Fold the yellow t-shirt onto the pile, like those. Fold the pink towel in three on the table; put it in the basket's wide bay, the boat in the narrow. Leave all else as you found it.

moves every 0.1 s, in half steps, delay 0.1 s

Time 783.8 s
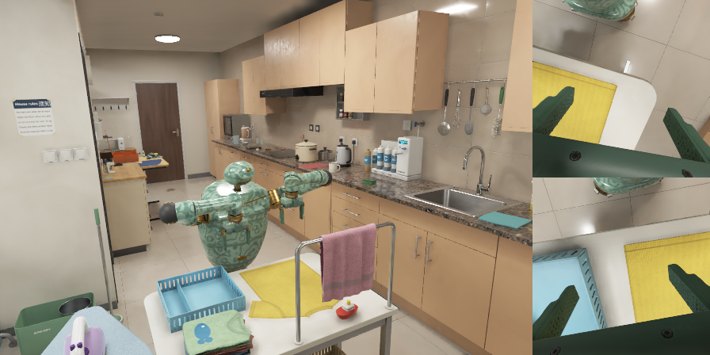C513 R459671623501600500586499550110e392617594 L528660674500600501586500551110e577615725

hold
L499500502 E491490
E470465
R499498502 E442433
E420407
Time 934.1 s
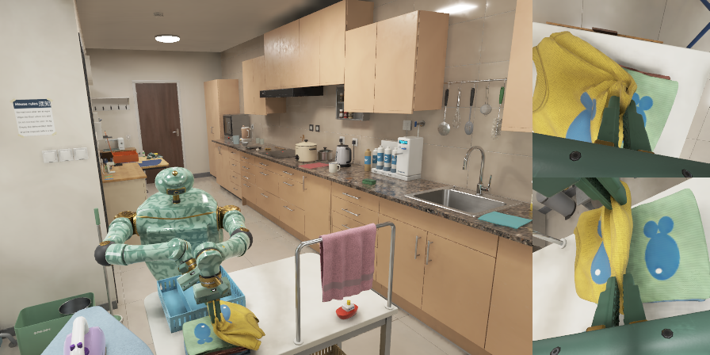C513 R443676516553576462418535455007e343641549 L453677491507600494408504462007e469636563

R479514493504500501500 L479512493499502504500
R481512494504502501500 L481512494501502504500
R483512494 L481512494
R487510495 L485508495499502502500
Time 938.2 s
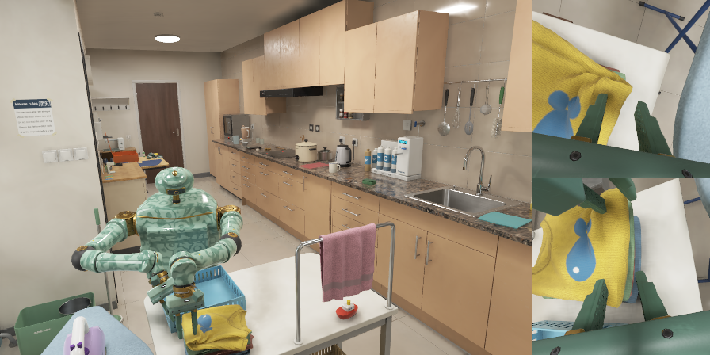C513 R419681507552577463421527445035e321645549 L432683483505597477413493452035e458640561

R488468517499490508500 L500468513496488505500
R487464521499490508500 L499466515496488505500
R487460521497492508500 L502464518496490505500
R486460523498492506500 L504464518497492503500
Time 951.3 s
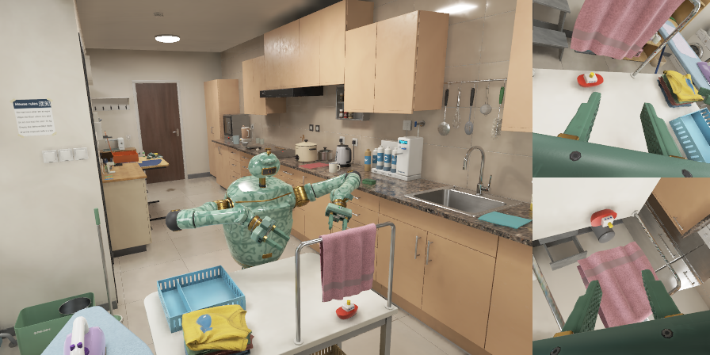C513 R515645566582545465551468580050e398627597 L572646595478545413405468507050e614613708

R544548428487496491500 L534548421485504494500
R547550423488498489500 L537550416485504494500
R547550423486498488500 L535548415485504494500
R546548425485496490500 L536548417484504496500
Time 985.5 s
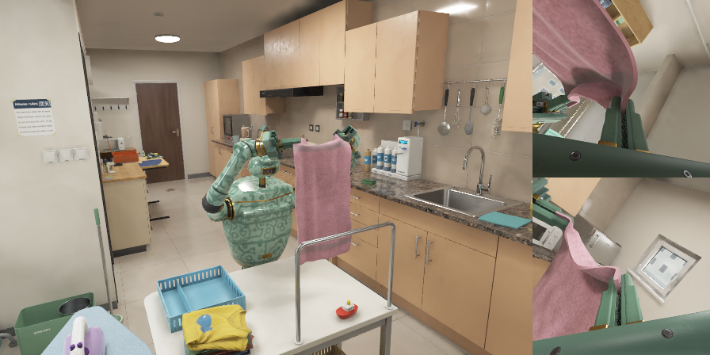C513 R529542558596485475473424441003e439607594 L568543577461485409563423486003e595596683

R508564480517498511500 L510564480520502508500
R507560481517496511500 L510564480520502506500
R509560482517496511500 L510560480518504505500
R509558482515498510500 L510558480517504507500
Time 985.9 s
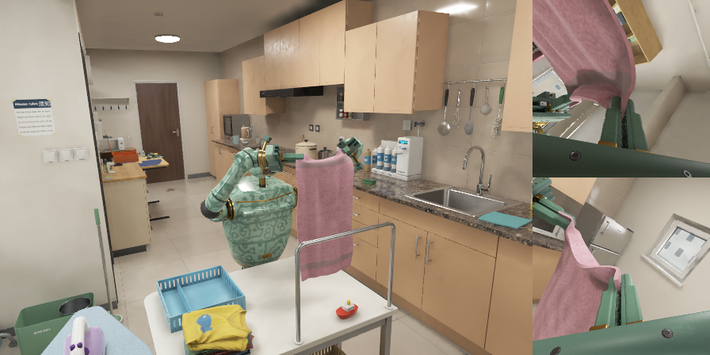C513 R531556553597496476480430431003e437612592 L571558572460496409566430474003e597601682

R509556482515498510500 L509556482517502507500
R507550483513498509500 L508552484515502506500
R506546485513498509500 L507548486515502506500
R505544487513498509500 L507544486513502505500
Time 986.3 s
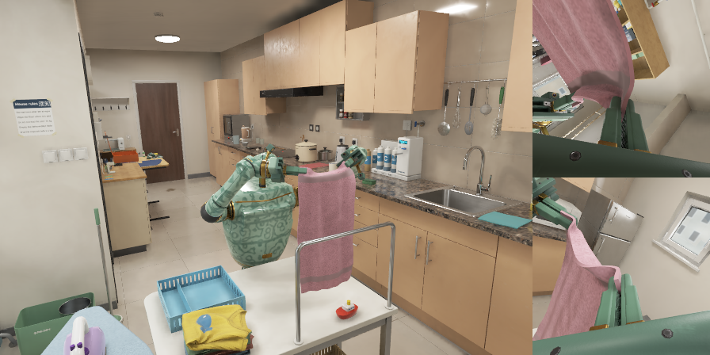C513 R533568549597505477486437424003e437616591 L573570568458505410569437464003e598605679

R506540489512498508500 L508540488513502505500
R505534491509498505500 L505534491512502504500
R505528491509498505500 L504528493509502505500
R502522492506498505500 L504522493507500504500
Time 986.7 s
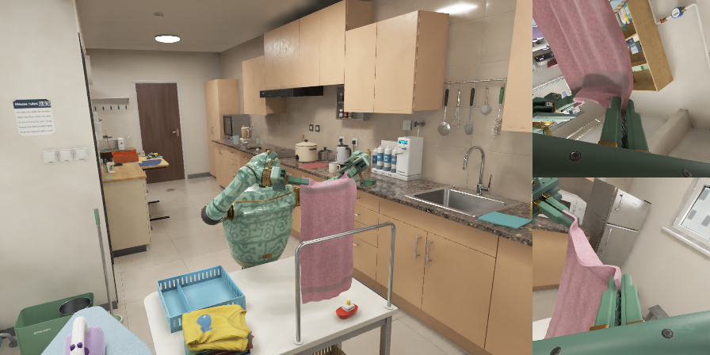C513 R534577546597512479490443419003e438619590 L574579565456512411570443458003e598608677

R502516496504498505500 L503518495506500501500e499514493
R501510498504500502500 L501512498
R500506500 L500506500504502502500
R499502502502500501500
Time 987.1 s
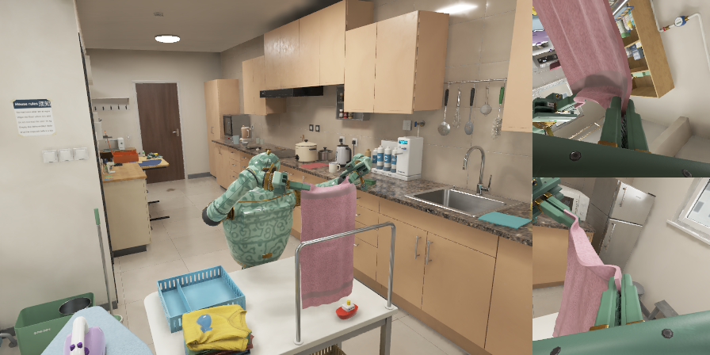C513 R535581544597515481492446416003e439619590 L575583564456515412571445455003e598610675

L499500502
R499498502
hold
hold
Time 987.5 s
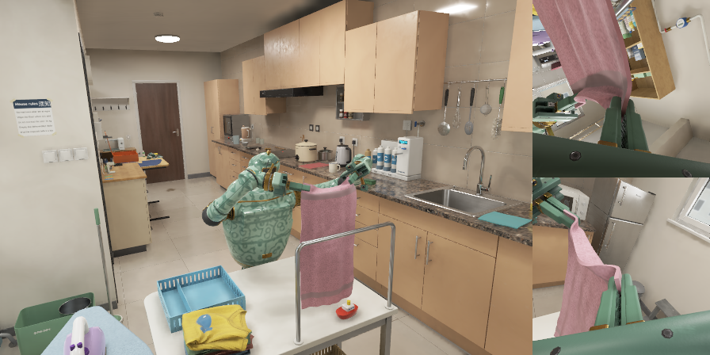C513 R535582544597516481492446416003e439619590 L575584564455516412571446454003e598610675

hold
hold
hold
hold
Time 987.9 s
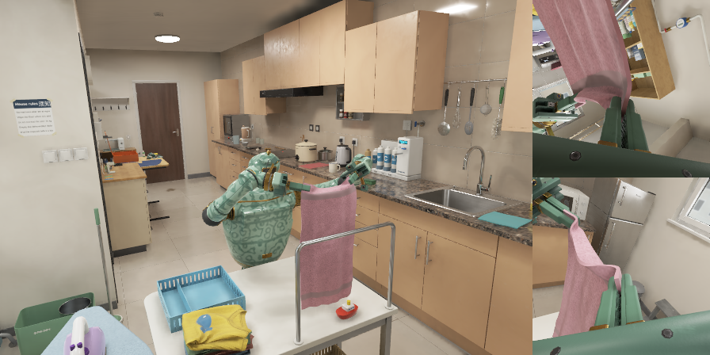C513 R535582544597516481492446416003e439619590 L575584564455516412571446454003e598610675

hold
hold
hold
hold
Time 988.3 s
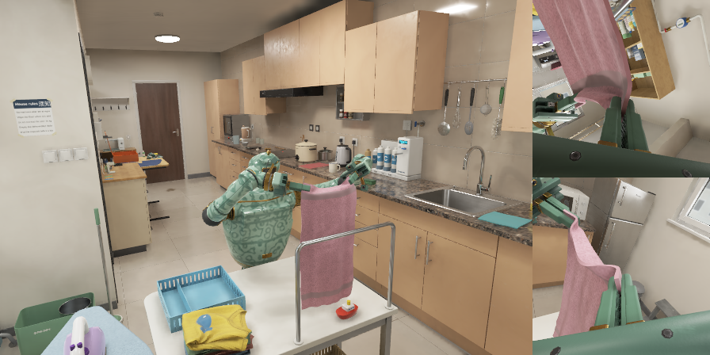C513 R535582544597516481492446416003e439619590 L575584564455516412571446454003e598610675

hold
hold
hold
hold
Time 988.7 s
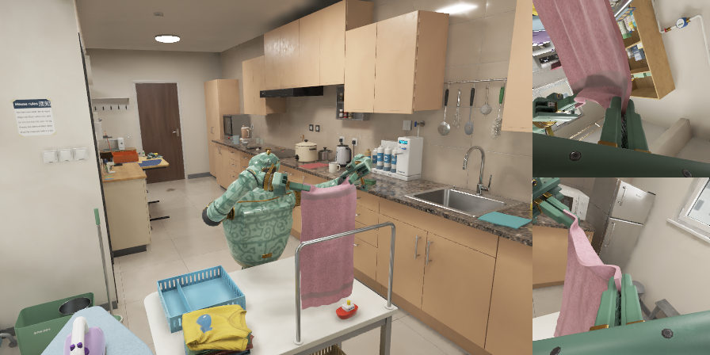C513 R535582544597516481492446416003e439619590 L575584564455516412571446454003e598610675

hold
hold
hold
hold
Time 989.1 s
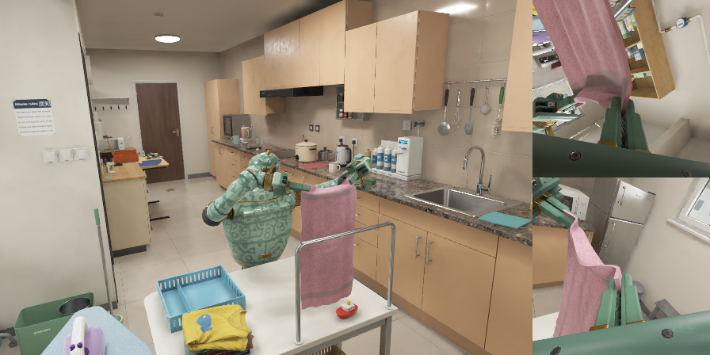C513 R535582544597516481492446416003e439619590 L575584564455516412571446454003e598610675

R494510511 L494508511
R490522520501498503500 L492518520503500499500
R487528525502498505500 L489524526505500498500
R485528528503498506500 L485524528505502498500
